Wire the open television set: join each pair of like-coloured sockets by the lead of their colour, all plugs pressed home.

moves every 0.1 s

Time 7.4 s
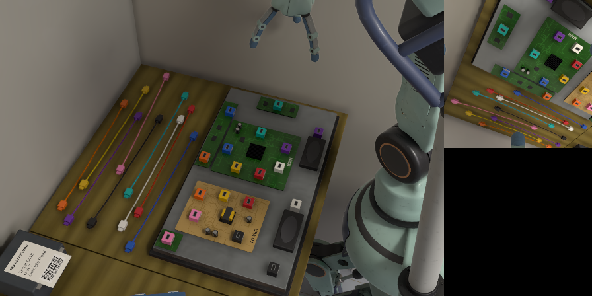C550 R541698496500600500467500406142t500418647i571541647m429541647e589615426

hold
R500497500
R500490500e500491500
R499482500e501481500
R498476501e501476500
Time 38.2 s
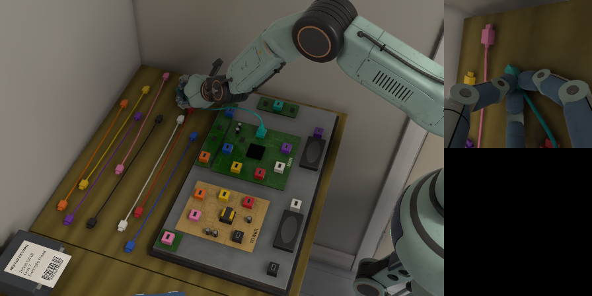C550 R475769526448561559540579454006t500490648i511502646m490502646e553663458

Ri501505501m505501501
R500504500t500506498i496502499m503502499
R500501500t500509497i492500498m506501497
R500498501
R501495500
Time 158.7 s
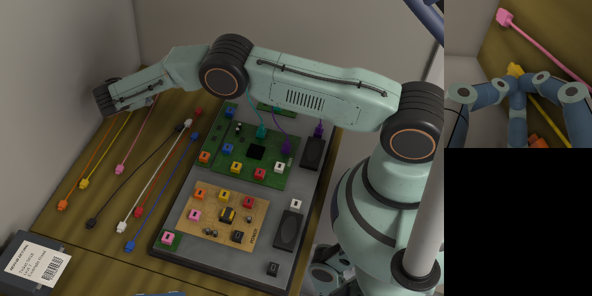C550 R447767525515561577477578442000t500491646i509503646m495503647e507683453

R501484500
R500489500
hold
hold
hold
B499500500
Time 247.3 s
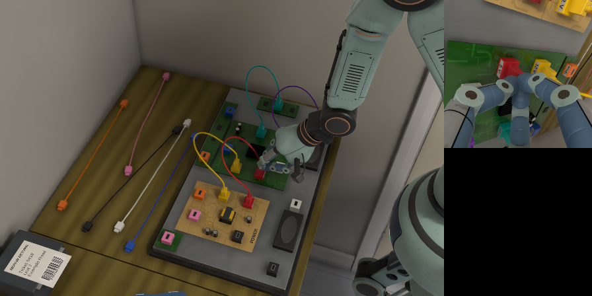C550 R529753447447584514430448548000t500494647i507502648m497505648e577614432

hold
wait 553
Rt500511493i484493489m513489489
Rt500497497i497500495m499497495
Rt500485499i510508498m486505499
Rt500484500i513510500m483507500
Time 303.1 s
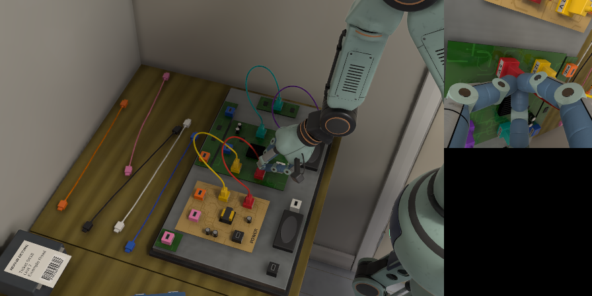C550 R528753447447584514430448548002t500490646i509503645m494505645e577614432

Rt500487501
hold
hold
hold
hold
R500499500
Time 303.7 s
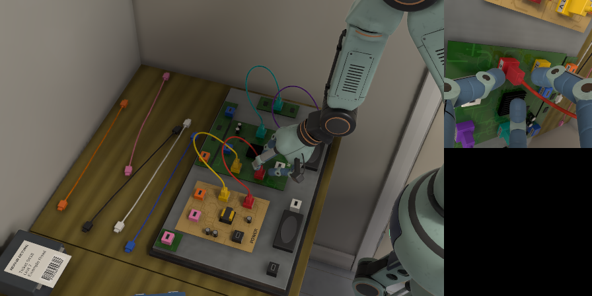C550 R528753447447584514430448548031t500477647i521512647m480512647e577614432

R495489503501501503500
R488474507503501507500
R484461509504500510500
R482452510505500511500
R485448507503504511500
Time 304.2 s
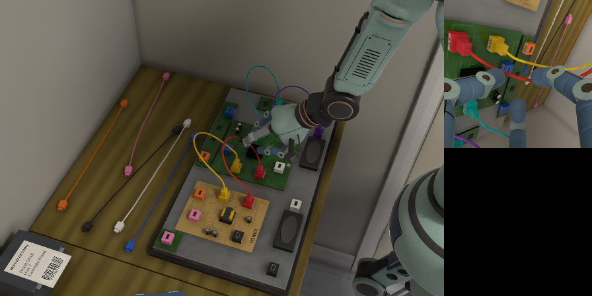C550 R521733451435574519439435545031t500477647i521512647m480512647e588607428

R490445503500507510500
R497447495495510507500
R503450487490513505500
R505474479485514500500
R503505473481513492500
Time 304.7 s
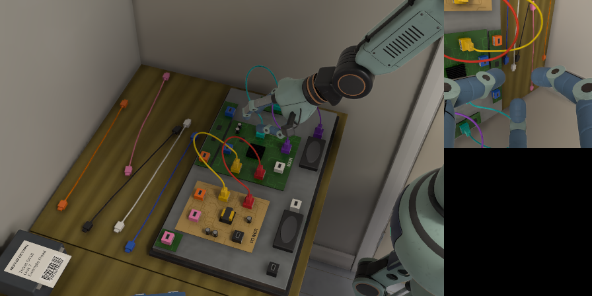C550 R521712444435573521456441568031t500477647i521512647m480512647e613597416

R483515476479512490500
R458508482480512493500
R446504486480513495500
R443504487480514495500
R442506486479514495500
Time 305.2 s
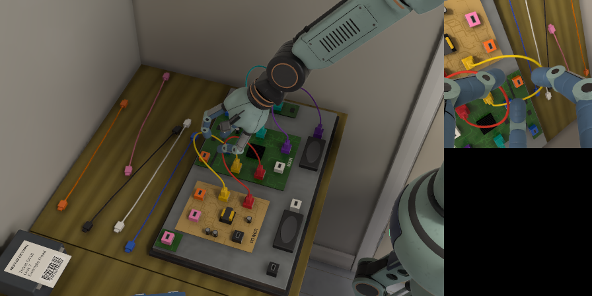C550 R501717436448585506469475592031t500477647i521512647m480512647e595602419

R443509487478513495500
R443511488477513495500
R443513489477513495500
R444517490476512496500
R446520490475511496500
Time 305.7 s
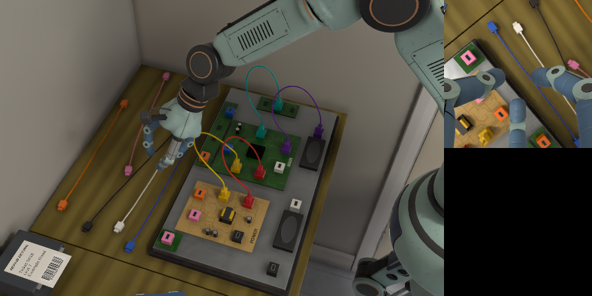C550 R468724427457587477494523597031t500477647i521512647m480512647e568619425

R449526491475510495500
R453533492475510494500
R464542495475509493500
R476550498474509491500
R484556499473509491500
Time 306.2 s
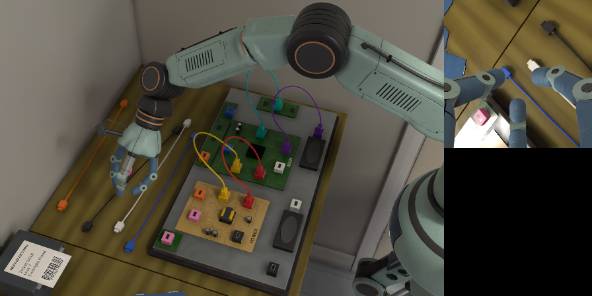C550 R449745422465575444518564575031t500477647i521512647m480512647e546651435

R488556498474507492500
R492550497481505495500
R495542496489502498500
R498526497495501500500
R500511499
